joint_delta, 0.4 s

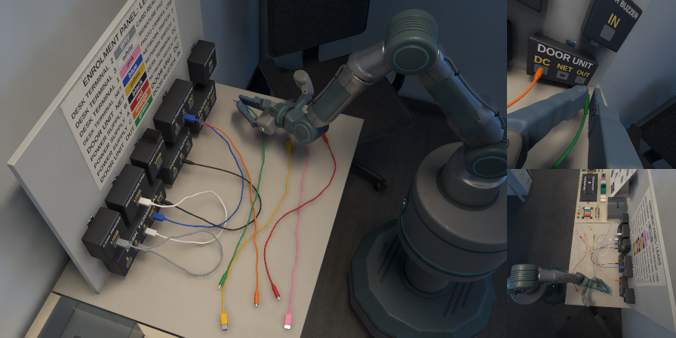R joints -20 35 120 35 -54 155, 698 126 88, 96 -14 -26, -9 -98 18, 8. Torso joints 23. Base. Camera 117 1003 1254, 30 -48 -82, -86 -52 -1

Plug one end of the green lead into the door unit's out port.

R574526451272587553492 B500500500
